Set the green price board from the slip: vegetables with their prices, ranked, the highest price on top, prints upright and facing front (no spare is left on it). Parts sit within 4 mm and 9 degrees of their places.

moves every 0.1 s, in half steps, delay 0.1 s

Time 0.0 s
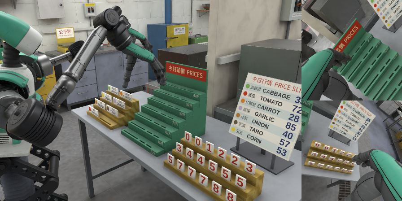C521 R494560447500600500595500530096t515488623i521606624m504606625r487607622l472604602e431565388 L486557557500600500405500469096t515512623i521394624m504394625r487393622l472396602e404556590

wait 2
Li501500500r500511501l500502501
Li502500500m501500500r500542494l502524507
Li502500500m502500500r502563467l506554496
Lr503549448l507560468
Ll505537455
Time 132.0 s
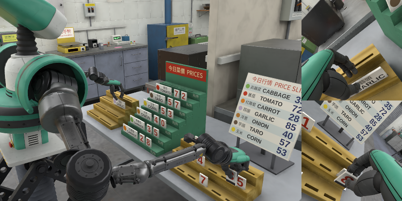C521 R564632429517597515576478561002t515539624i524556625m506556625r490540559l479540554e466588366 L448629611515598513424520438018t515470625i523437626m507436626r490460566l479461559e340591568

R481454605509500489500
R481462607511500490500
R482462610511500490500r499501499l500501499
R482464610510500492500
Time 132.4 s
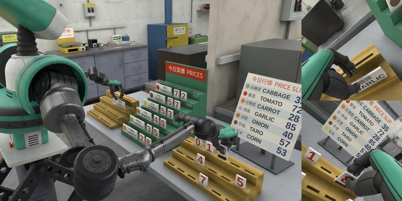C521 R561622450524595520574469560002t515539624i524556625m506556625r490541557l478541552e470587368 L448629611515598513424520438018t515470625i523437626m507436626r490460566l479461559e340592568

R480464609508500491500
R480466609507500492500r500501499
R480466609506502494500
R482464610506502494500
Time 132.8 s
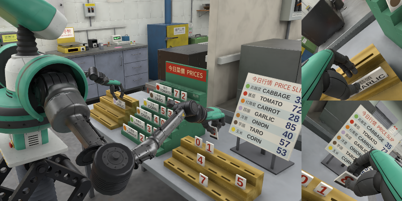C521 R557615472530592525572461557002t515539624i524556625m506556625r490542556l478542551e478591377 L448629611515598513424520438018t515470625i523437626m507436626r490460566l479461559e340592568

R482462610506500494500
R482462610
R482462610503500499500
R481462612
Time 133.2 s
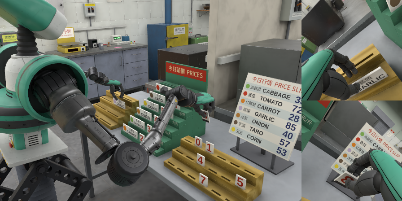C521 R554607495533590527571457556002t515539624i524556625m506556625r490543556l478542551e485599395 L448629611515598513424520438018t515470625i523437626m507436626r490460566l479461559e340592568

R481464612
R482464610500500500500
R481462607499500502500
R480462609498502503500
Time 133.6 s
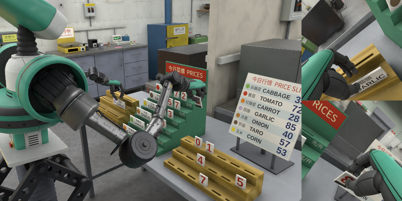C521 R550600518533590527572457555002t515539624i524556625m506556625r490543556l478542551e490602418 L448629611515598513424520438018t515470625i523437626m507436626r490460566l479461559e340592568

R482462610497502505500
R482464610494500506500
R483464608494500506500
R485464609496500507500
